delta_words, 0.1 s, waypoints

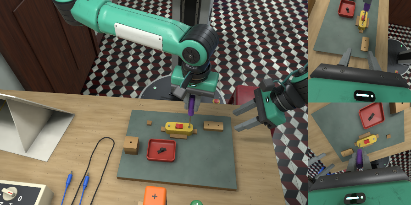R 82 545 443, 0 100 0, -95 0 31, 16. L 222 599 427, -66 75 8, 12 0 99, 46. Camera 700, -3 77 64, 100 4 0

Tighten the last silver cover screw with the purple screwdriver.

R left 1 down 1 away 2 tipaway 1 cw 42 close 16 L right 0 tipaway 0
